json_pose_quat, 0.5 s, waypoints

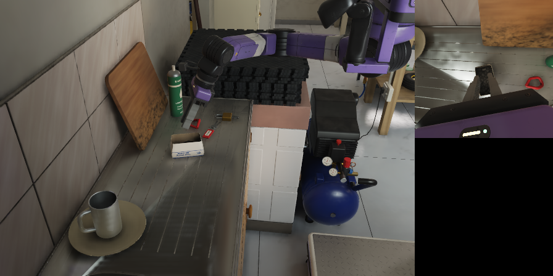R 889 34 927, 40 12 -91, 29 -96 0, 23. Camera 651 1093 1550, 13 -83 -54, -99 -14 -2
{"arm": {"position": [0.889, 0.034, 0.927], "rotation": [0.031, -0.966, -0.142, -0.212], "gripper": 0.023}}

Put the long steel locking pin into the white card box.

{"arm": {"position": [0.870, 0.027, 0.970], "rotation": [0.034, -0.967, -0.137, -0.214], "gripper": 0.097}}
